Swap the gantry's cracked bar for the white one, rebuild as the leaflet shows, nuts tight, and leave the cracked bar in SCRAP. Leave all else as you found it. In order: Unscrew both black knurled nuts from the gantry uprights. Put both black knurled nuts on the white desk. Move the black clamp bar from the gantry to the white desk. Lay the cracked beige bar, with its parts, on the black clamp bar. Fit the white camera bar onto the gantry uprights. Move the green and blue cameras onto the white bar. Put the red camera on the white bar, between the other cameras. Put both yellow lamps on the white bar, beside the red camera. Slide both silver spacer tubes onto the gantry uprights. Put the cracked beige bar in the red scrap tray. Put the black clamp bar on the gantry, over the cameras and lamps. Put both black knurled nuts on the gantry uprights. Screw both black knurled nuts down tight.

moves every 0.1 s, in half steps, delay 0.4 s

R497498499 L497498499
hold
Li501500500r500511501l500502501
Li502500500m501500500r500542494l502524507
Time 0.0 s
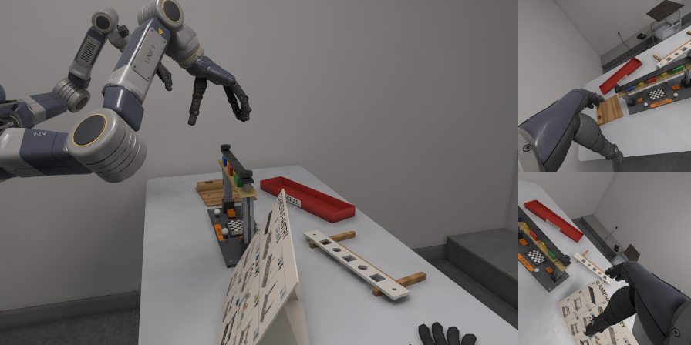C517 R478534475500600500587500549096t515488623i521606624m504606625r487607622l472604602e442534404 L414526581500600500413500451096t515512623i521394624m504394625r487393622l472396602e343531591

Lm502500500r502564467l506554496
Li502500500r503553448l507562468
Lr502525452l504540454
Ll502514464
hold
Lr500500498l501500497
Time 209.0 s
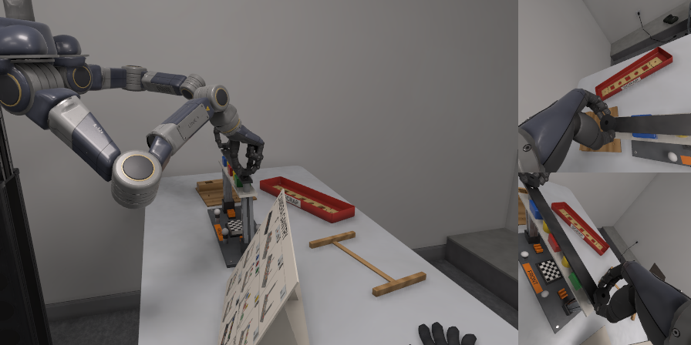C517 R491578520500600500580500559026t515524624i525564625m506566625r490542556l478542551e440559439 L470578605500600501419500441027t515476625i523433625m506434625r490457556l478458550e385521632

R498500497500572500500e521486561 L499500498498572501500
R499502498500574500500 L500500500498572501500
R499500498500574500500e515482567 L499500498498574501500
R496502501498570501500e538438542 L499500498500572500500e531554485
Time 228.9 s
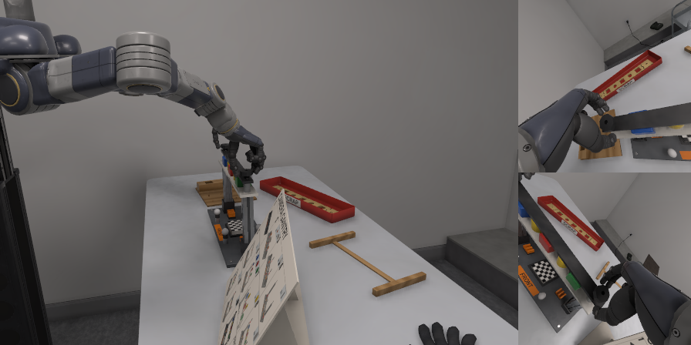C517 R491579520500600499577501563044t515517624i523576626m506576625r490540566l479539559e451504430 L470579604500600500422500437044t515483624i524424625m507424625r490460566l479460559e383526632

R497500499500428500500e505598526 L499498498501430502500
R497502499499424498500 L497500499498426501500e556486458
R497500499499428498500 L497500499498430501500e551462461
R496498501500448500500 L498496501500448500500e538460470
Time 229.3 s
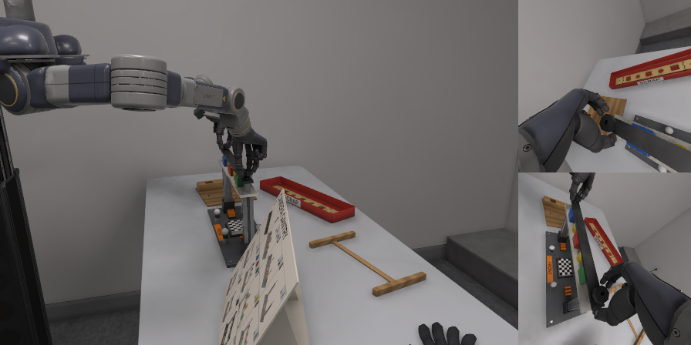C517 R492578520500600500539500592044t515517624i523576626m506576625r490540566l478539560e450514426 L470579604501600500462501408044t515483624i524424625m507424625r490460566l479460559e396527626

R496498501500468500500e511510531 L497498499502470499500e523472480
L496498501502486499500
R499498498499496498500
hold
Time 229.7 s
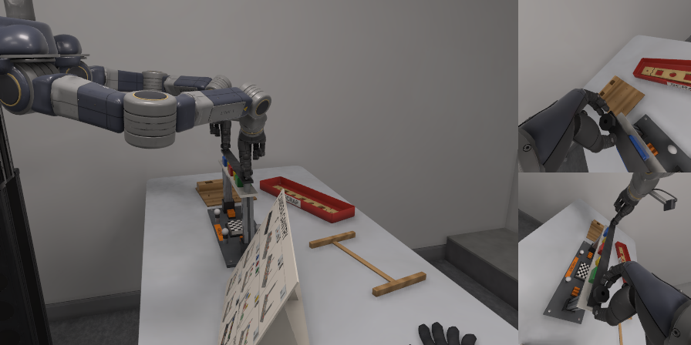C517 R492578520500600500486500599044t515517624i523576626m506576625r490540566l478539560e452528433 L470579604499600500515500401044t515483624i524424625m507424625r490460566l479460559e408524618

hold
hold
hold
R498502501 L498500501
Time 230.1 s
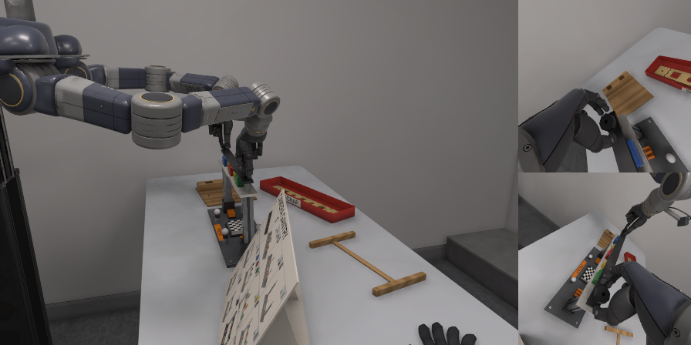C517 R491578520500600500472500596044t515517624i523576626m506576625r490540566l478539560e453529437 L470579604500600501529501404044t515483624i524424625m507423625r490460566l479460559e410521616

hold
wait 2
R497498499500502500500t500505500i500494500m500495500 L497498499500502500500t500495500i499504501m500505500e502492499
R497498499500504500500 L497498499500506500500e502488499
R497498499500506500500i500494500m500495500 L497498499500506500500t500495500i500505500m500505500e501484502
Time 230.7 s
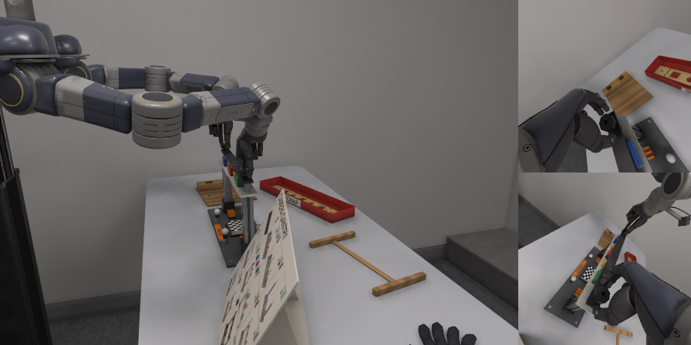C517 R492579520500600500471500596044t515517624i523576626m506576625r490540566l478539560e453529437 L470579605500600501529501404044t515483624i524424625m507423625r490460566l479460559e410521616

R494500499500506500500t500504500i500494500m500495500 L497500499500506500500t500495500i500506500m500505500e502484499
R497500499500506500500i500494500m500495500 L497498499500504500500t500496500i500506500m500505500e503488498
R499496498502506499500t500503501i500494500m500495500 L499496498499506498500t500495500i500505500m500506500e503480501
R496500498500508500500t499500500i500497499m500499500 L497500499500508500500t500500499m500501500e500484500
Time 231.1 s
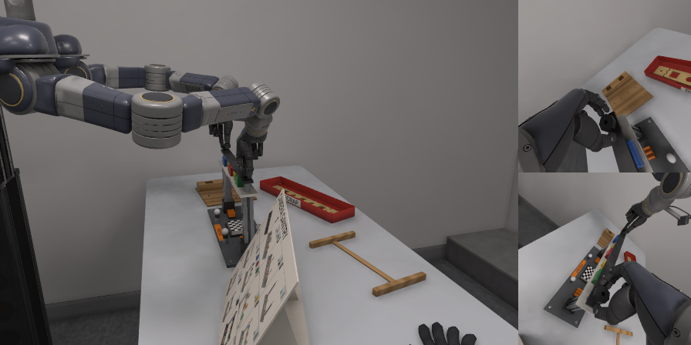C517 R492579520500600500472500596040t515519624i523574626m506574625r490540566l478539560e453528437 L470579605500600501527501404040t515481625i524425626m507426626r490460566l479460559e410519616

R499498498500512500500t500507499i500496499m500498499r500500499l500500499 L499498498500512500500t500493499i500503499m500503499r500500499e498482501
R499500498500526500500t502514497i499493498m500495498r500500497l501500497 L497500499500526500500t501486496i499506498m500505497r500500497l500500498
R497500499500542500500t503518495i499491497m500493497 L497498499500542500500t501481495i499508498m499508497l501500497
R496498498500558500500m500493497r500500497e486486464 L497498499500558500500r500500497
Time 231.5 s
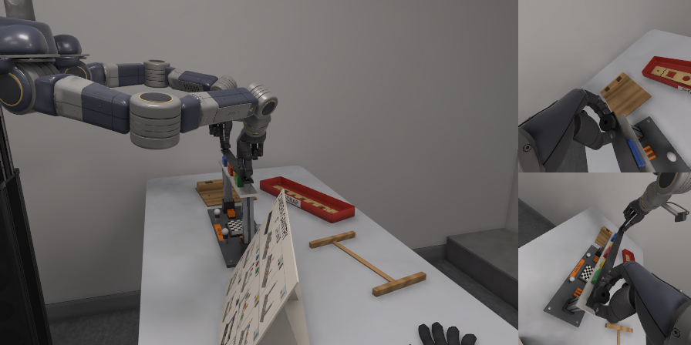C517 R492579520500600500477500597030t515522624i524567626m506568626r490540566l478539560e453529436 L470579605500600500523500403029t515476625i524432626m507432626r490460566l479460559e410516616

R496498498502572499500t503517496i498488497m499491497r500500497l501500498 L497498499499572498500i499509498m500509497r500500497l501499498
R497498499502576499500l501500498e493454471 L497498499499576498500t500484496m500509497r500500497l500500498
R497498499500574500500r500500497l500500498e499458488 L497498499500574500500r500500497l500500498
R497498499500572500500r500500497l500500498 L497498499500570500500
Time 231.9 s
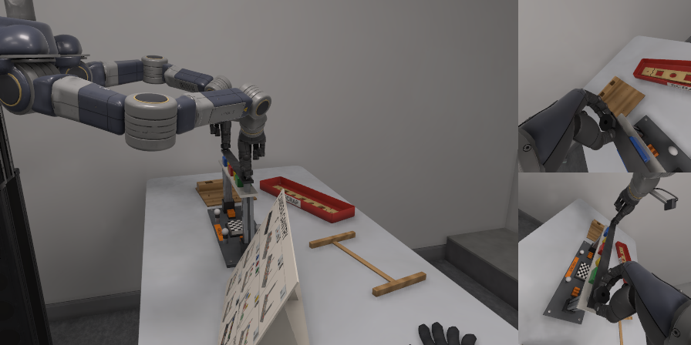C517 R492579520500600500497500600028t514524624i524567626m506567625r490540564l479539557e451529431 L470579605500600501503501400027t516474624i524433625m506432625r490460564l479460558e407512619

R497500499500574500500 L497498499500572500500r500499497l500499498
R497498499500576500500t504518496r500501497l500501498 L497498499499576498500
R497498499500578500500 L499498498499578498500e437496525
R497498499500578500500 L499498498499576498500t499483496r500499498l500499498
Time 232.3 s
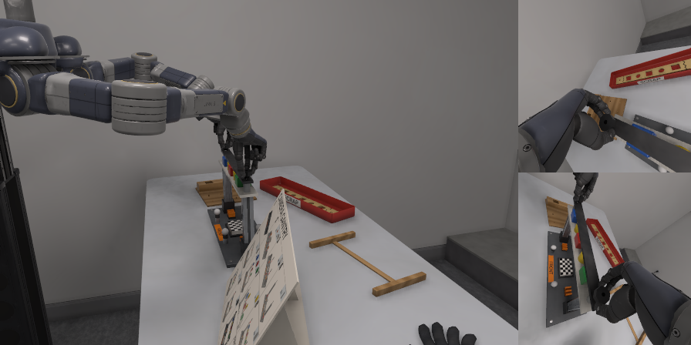C517 R492579520500600500542500591027t514525624i524566626m506567625r490540561l479539555e449521425 L470579605500600500457500410026t516474624i524433625m506432625r490460561l479460555e395510627

R499498498500576500500r499501499l500501499e523506557 L499498498500574500500
R500498500500574500500 L499498498500572500500
R498498501500570500500e521502568 L497498499499568498500t500483495r499499499
R497498499500566500500t503518495r500501499l500501499 L498498501501566497500
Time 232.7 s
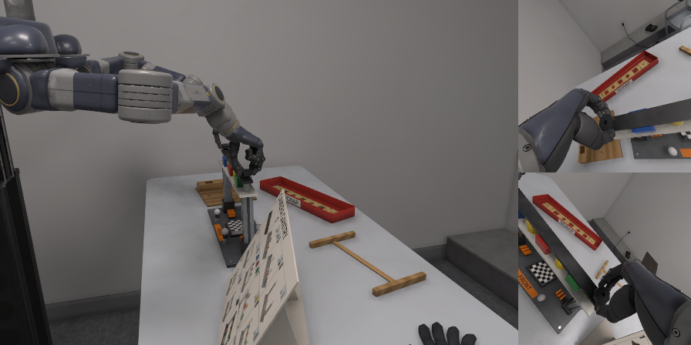C517 R491579520500600500587500549027t515524624i524566626m506566625r490541558l479540553e452517430 L470579605500600500412500453026t516475624i524434625m506432625r490459558l479459553e381509634

R497498499500566500500 L500498500501566497500
R497498499500570500500e510510570 L499498498502570499500e505588497
R499498498500576500500 L499498498500576500500e523610485
R499498498500582500500 L496498498500584500500
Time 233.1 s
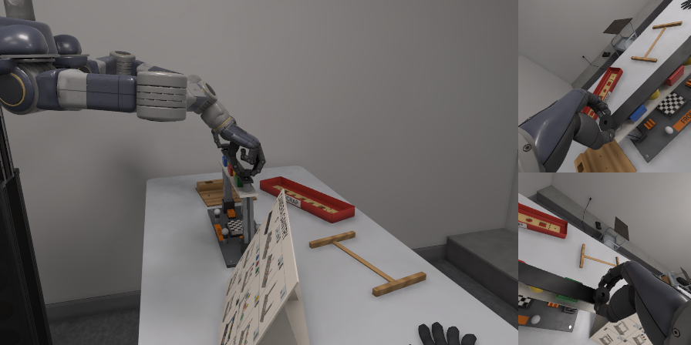C517 R492579520500600500600500496027t515524624i524566626m505566625r490541557l478541552e456518443 L470579605500600499400500504026t515475624i524434625m506432625r490458556l478458551e373509636

R497500499500592500500e498508580 L496500498500594500500
R496500498500594500500e496478582 L498500497500596500500
R498498497500588500500e494458574 L497498495500590500500
R499498498500572500500e492472563 L497498495503576501500
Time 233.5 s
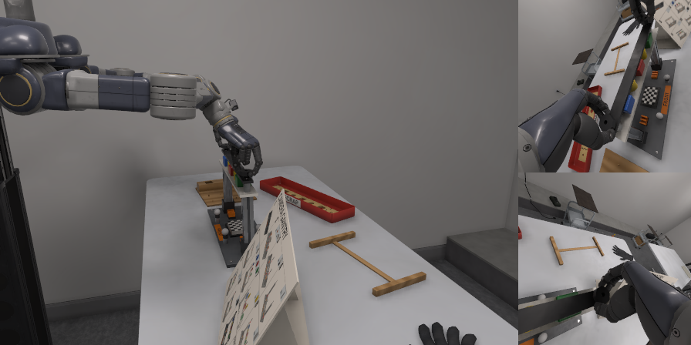C517 R492579520500600501584500446027t515524624i524566626m505566625r490542556l478542551e458520457 L470579605501600499415501553026t515475624i524434625m506432625r490458556l478458551e373526635

R499498498500548500500 L497498495503552501500
R498498497500528500500 L497498495501530502500
L497498495501514502500
R496498498502502499500
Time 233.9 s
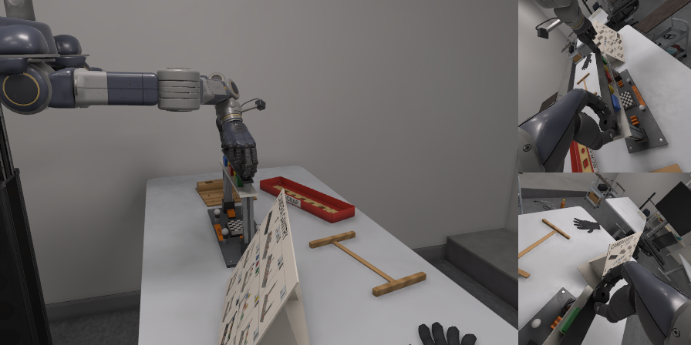C517 R491579520500600500532500405027t515525624i524567626m505566625r490542556l478542551e457517474 L470579605501600498467502594026t515474624i524434625m506432625r490458556l478458551e388529630

hold
hold
hold
hold
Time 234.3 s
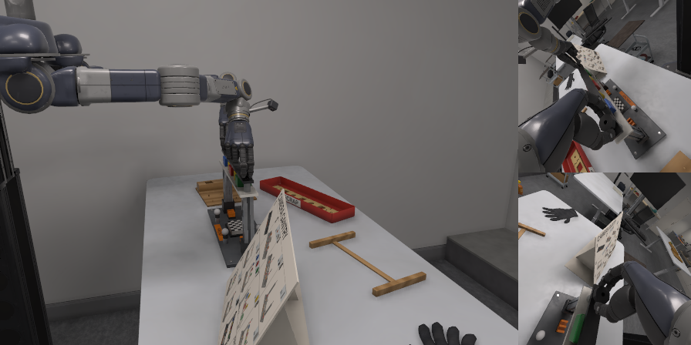C517 R492579520500600500507500400027t515525624i524567626m505566625r490542556l478542551e456517479 L470579605500600499493501600026t515475624i524434625m506432625r490458556l478458551e396528626

R498496497m501493498r500501500 L497498495
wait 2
R498496497500498500500t502515496i498489497m500494498 L497498495500498500500t499486496i499507498m500507497r500499500
R498496497500492500500t501506499i499496499m500497499 L498498497500492500500t500494499i499503499m500503499
R498496497500476500500t500499500i500501500m500501500 L498498497500476500500t500501500i500499500m500499500r500501500
R498496497500458500500t499498500i500502500m500502500 L498498497500458500500t501501500i500498500m500498500r500501500
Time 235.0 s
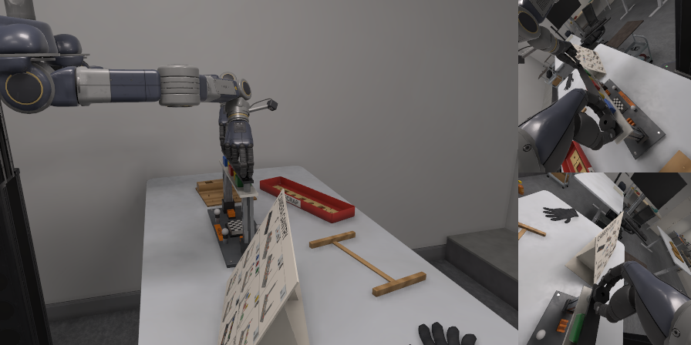C517 R491579520501600501508501400027t516525624i524567626m506567625r490543556l478542551e456517478 L470579605500600499493501600026t515475624i524434625m506432625r490458556l478458551e396527626

R498498497500432500500t499497500i500503500m500503500 L498498497500432500500t501502500i500496500m500497500
R498498497500410500500t499496500i500504500m500504500e507468438 L496498498502408499500t501503500i500495500m500496500e418510535
R498500497500404500500t500493500i500509499m500509500r500498503l501498502 L496496498502402499500t501507500i500491500m500493500r500500503l500501501
R497500495500406500500t500496500i500507499m500507500r500497504l500499503e500470428 L498496497499406498500i500493500m500495500r500501504l501502505
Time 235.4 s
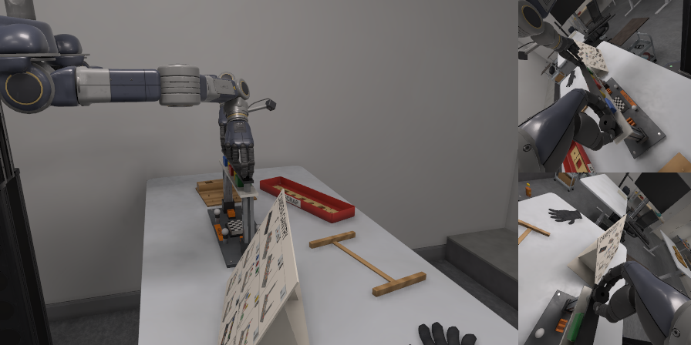C517 R492579520500600500516500401029t517523625i524568626m507567626r490543556l478542551e456516477 L470579605500600499484501599028t514476624i524434625m506432625r490458556l478458551e394528627

R498500497500414500500t500498500r500498506l501498506 L499496496499414498500t500503500i500496500l500501504
R499498496500422500500i499500500l500500504 L499498496499420498500m500499500r500501506l500501503
R499500498501426502500i500499500r500500503l500499502e490488435 L501500497498424501500l500500502
R499500498501428502500i500499500r500500502l500500502 L499500498498426501500r500500504e510476501
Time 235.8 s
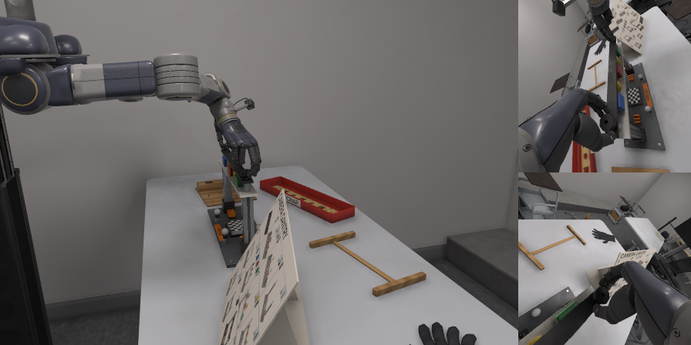C517 R492579520500600500570500428038t515519625i524573626m507572626r490543557l478542551e458511464 L470579605500600500431500572037t515480624i524428625m506427625r490458557l478459551e377530633

R498498497500428500500r500500502 L498498497500426500500r500500502l501500502
R496498498502426499500r500500502e480496434 L498498497500424500500r500500502
R497498499503422501500r500500502l500500501 L499496498500422500500l500500502
R499500498501420502500r500500502l500500501e480488451 L502498499500418500500
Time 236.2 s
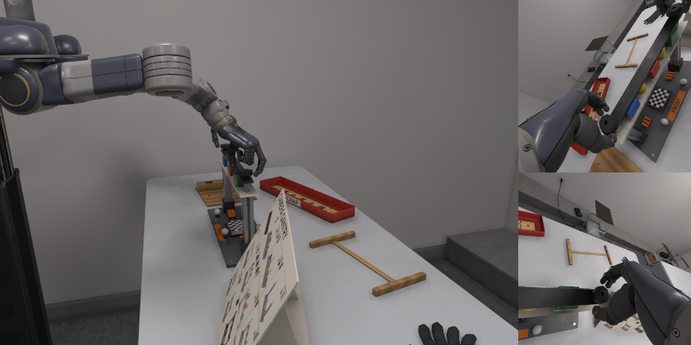C517 R492579520500600500598500482045t516517624i524577625m507577626r490540562l478540556e457507449 L470579604500600500402500519044t515483624i524424625m506424625r490460563l478460556e370523636

R501500497500426500500 L502498499500422500500
R501498497502432499500 L500498500500430500500e564504474
R499498498502436499500l501499501 L497500499500436500500
R499498498502438499500 L497498499501438502500l501501501
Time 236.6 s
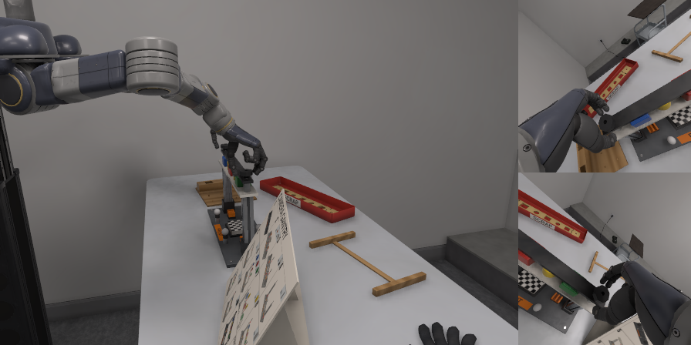C517 R491579520499600500593501537045t515517624i524576625m507577626r490540565l478540558e453505435 L470579604500600500407500464044t515483624i524424625m506424625r490460566l479460558e376522635

R498498501500436500500 L497500499501436502500e562506464
R498500501500434500500e501594504 L499500498500434500500
R496500501499430498500e503604519 L499500498500432500500
R496502498499426498500 L497500499501428502500e556498458
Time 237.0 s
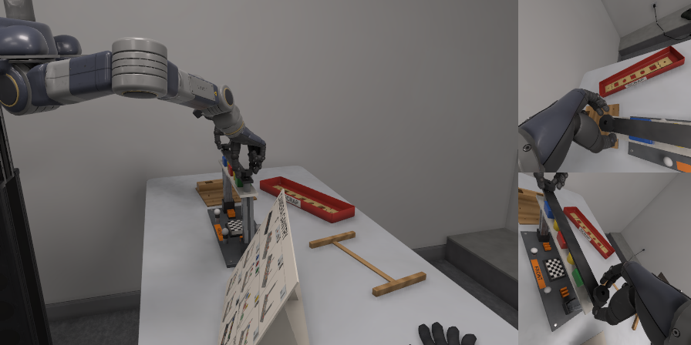C517 R492579520500600500561500579045t515517624i524576625m507577626r490540566l478540559e450507427 L470579604501600500438500421044t515483624i524424625m506424625r490460566l478460559e389524630

R497500499500430500500 L496500498499434503500e553476460
R498496501500450500500 L500496500500452500500e539464469
R497498499499472498500 L497498499500472500500e523476480
R496498498499488498500e506506516 L496498501500488500500
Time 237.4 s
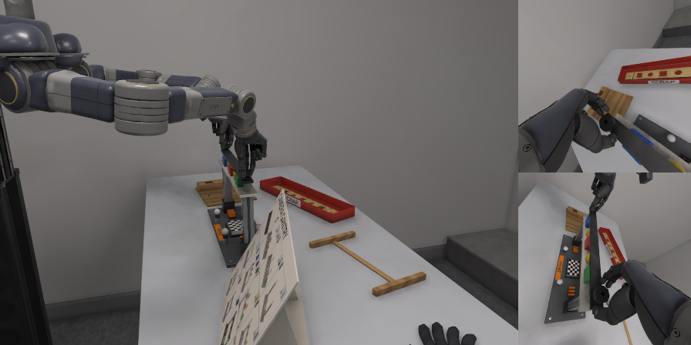C517 R492578520499600500524500597045t515517624i524576625m507577626r490540566l479539560e450524428 L470579604501600500477500403044t515483624i524424625m506424625r490460566l479461560e401525623

hold
R497500499500500500500
hold
hold
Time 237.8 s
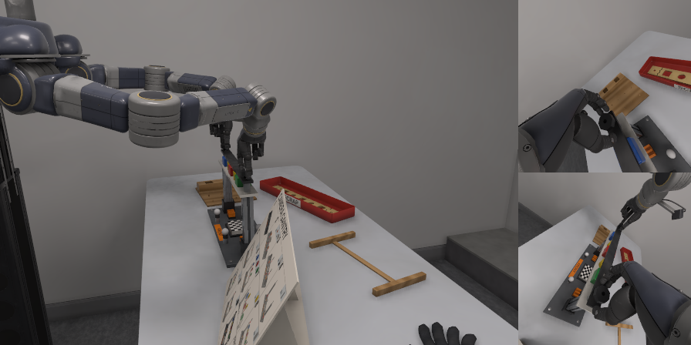C517 R492579520500600500479500598045t515517624i524576625m507577626r490540566l479539560e452528435 L470579604500600500521500402044t515483624i524424625m506424625r490460566l479461560e409520617

hold
R497500502
L497500502
hold
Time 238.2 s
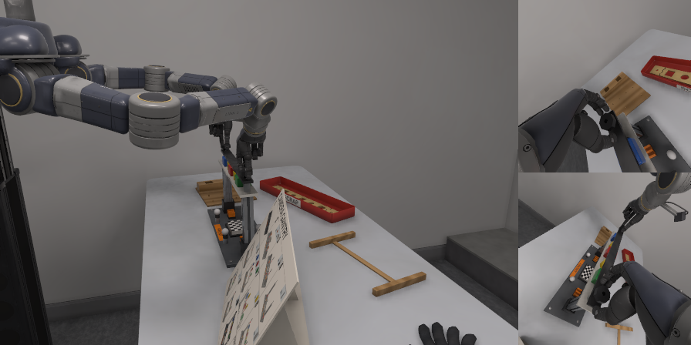C517 R492579520500600500477500597045t515517624i524576625m507577626r490540566l479539560e452529435 L470579604499600500522500402044t515483624i524424625m506424625r490460566l479461560e409520616

L498498501
hold
Rt500503500i500498500m500497500 Lt500497500i500503500m500503500
R499498498500502500500t500505500i500495500m500494500 Lt500495500i500505500m500505500e502486499
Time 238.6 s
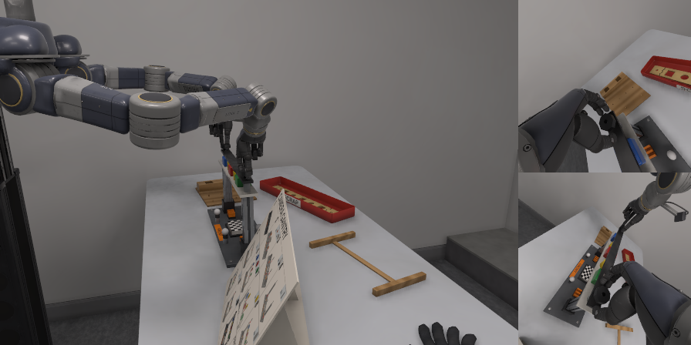C517 R491579520500600500478500597045t515517625i524576625m507577626r490540566l479539560e453529436 L470579605499600500522500402044t515483624i524424625m506424625r490460566l479461560e409520617

R497498499500504500500 L497498499500504500500i500505500m500505500
R497498499500504500500t499505500i500495500m500494500 L497498499500506500500t500496500i500505500m500505500e503486498
R497498499500504500500t499504500i500495500m500494500 Lt500496500i500505500m500505500e503484498
R499500498500506500500t500504500i500495500m500494500 L497498499499504498500t500496500i500505500m500505500
R496500498500506500500t500500499i500495500m500499499 L498498497500506500500t500496500i500505500m500505500
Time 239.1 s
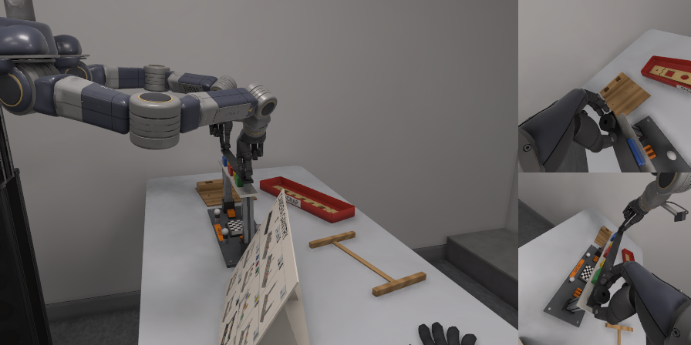C517 R492579520500600500478500597042t516518625i524576625m507575626r490540566l479539560e453529435 L470579605499600500522500402042t515482624i524425625m506425625r490460566l479461560e409519617

R497498499499508498500i500495500 L499498498500508500500t500501500i500505500m500500499
R499500498500510500500t501507498i499498499m500495498r500500499 L499498498500512500500t500494499i499502499m500503499r500500499
R499498498502522499500t502515498i499497499m499492498r500500497l500500498 L497498499500524500500t500488497i499504498m500506497r500500497l500500498
R496498498502538499500t502515497 L496500498500538500500t501483496i499505498m500507498l501500497
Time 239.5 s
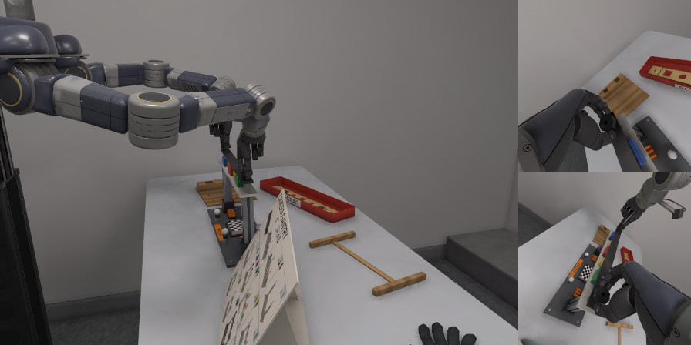C517 R491579520499600500482500598030t515523625i524568625m507568626r490540566l479539560e452529435 L470579605500600500519500402030t515477624i524432625m506431626r490460566l479461560e409516617

R496498498500556500500t502513498i499495499r500500497l501500497e489482469 L496498498502554499500t500485496i499506498r500500497e468482528
R497498499500570500500r500500497l501501497 L497498499500568500500i499507499m500508498r500500497l501499497
R497498499500574500500r500500497 L497498499500574500500t499485496r500500497
R497500499500574500500t501513497i499494498m500492497r500500497l500500498 L497498499499574498500t499484496i499508498m500509497r500500497l500500498
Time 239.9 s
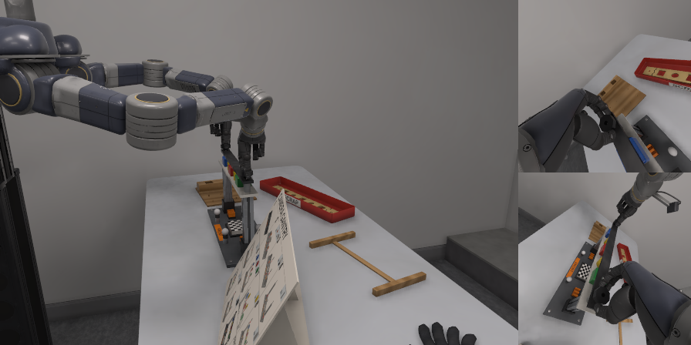C517 R492579520500600500492500600029t515523624i524567625m507567625r490540565l479539559e451529432 L470579605499600500507500400028t516476624i524433625m506432625r490460565l479461559e407516619

R497500499500574500500r500500497l500500498 L497498499499572498500r500500497l500500498
R497500499500574500500i499493498l500500498 L497498499500574500500l500500498
R497500499500580500500r500501497l500501498 L497498499500578500500r500499497l500499498e435496529
R499498498502584499500t502514496l500501498 L499498498500580500500
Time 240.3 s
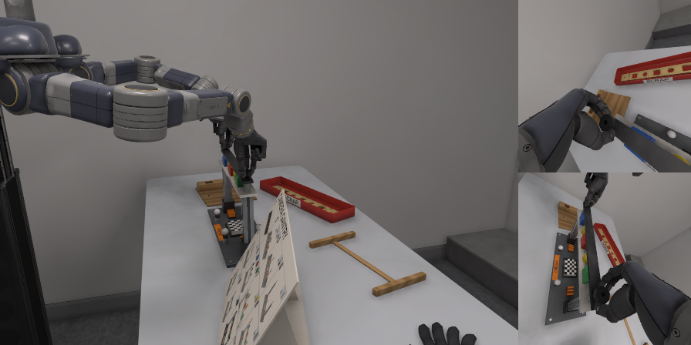C517 R492579520500600500538500592028t515525624i524568625m506567625r490540561l479540556e449523426 L470579605499600501461500408027t516475624i524434625m506432625r490460561l479460555e398513626

R499498498502580499500t502516496i499492498m500491497 L497498499499578498500e443496519
R499498498500576500500t502517496m500490497r499501499 L497500499499576498500r500499499l500499499
R500498500500574500500l500501499 L500498500500574500500
R498498501500570500500r499501499 L500498500500568500500
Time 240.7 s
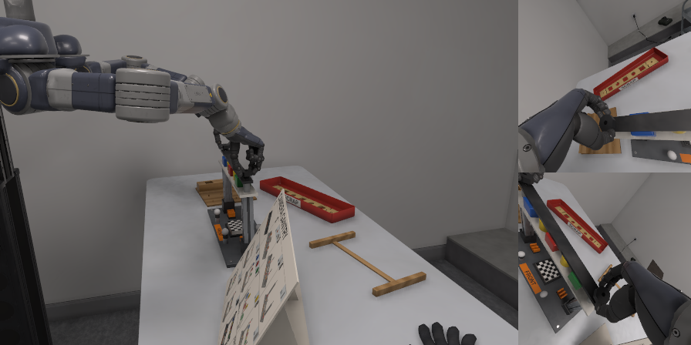C517 R491579520500600499582501558028t514525624i524567625m506567625r491540559l479540553e451516429 L470579604500600501418500443026t516475624i524434625m506433625r490460559l479460553e384512633

R497498499500568500500e515506567 L500498500499566498500r499499499l500499499
R496498498500568500500 L499498498499566498500
R499498498500570500500r500501499 L499498498500572500500e512576492
R499498498500574500500 L499498498500576500500e532582483
